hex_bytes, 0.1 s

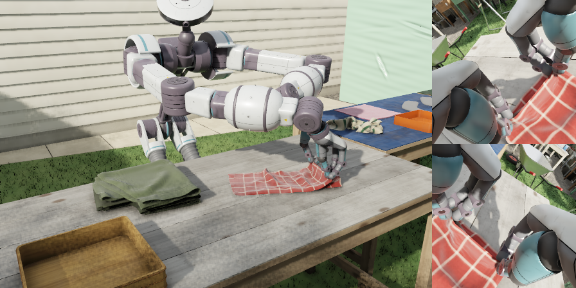R 367 525 1185, 0 100 -1, 91 1 42, 0, tips 22 57 152, 30 74 153, 6 59 152. L 346 524 1317, -1 100 1, -99 -1 15, 0, tips 23 -53 151, 30 -71 155, 6 -63 152. Base. Camera 1383, -1 33 94, 100 2 0

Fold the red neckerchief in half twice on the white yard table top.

8027E37C4800800800FFF80080080080080080080080080080A81B7BF800800800FFF800800800800800800800800800800800800
